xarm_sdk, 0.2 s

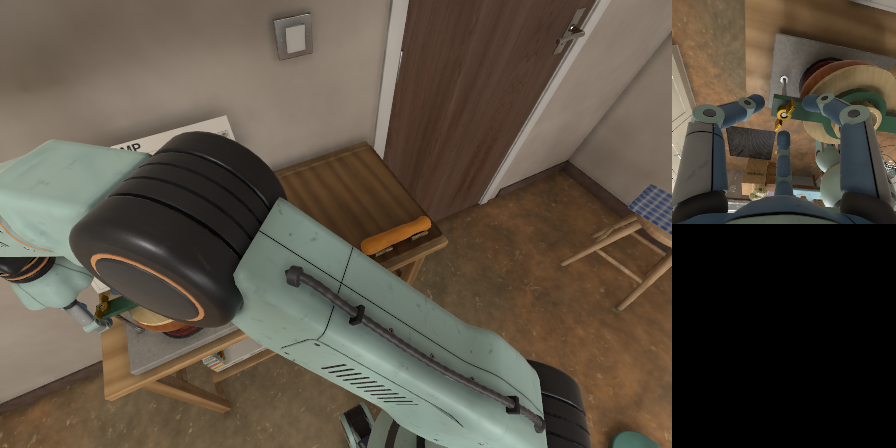R 384 491 172, 0 0 -100, -27 -96 0, 51, tips 0 -33 146, 28 17 147, -31 17 146. Base. Camera 39 183 706, 54 -22 -82, -38 -93 0
arm.set_servo_cartesian([384.2, 490.6, 171.6, -180.0, 0.2, -15.9])
arm.set_gripper_position(308)
arm.move_thumb(0.0, -33.4, 146.5)
arm.move_index(28.0, 16.5, 146.5)
arm.move_middle(-30.7, 17.3, 146.5)
base.move(0.0, 0.0, 0.0)

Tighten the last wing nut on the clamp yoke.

arm.set_servo_cartesian([384.2, 490.3, 171.8, -180.0, 0.2, 8.6])
arm.set_gripper_position(305)
arm.move_thumb(0.0, -33.5, 146.3)
arm.move_index(28.8, 17.0, 146.4)
arm.move_middle(-29.3, 16.6, 146.4)
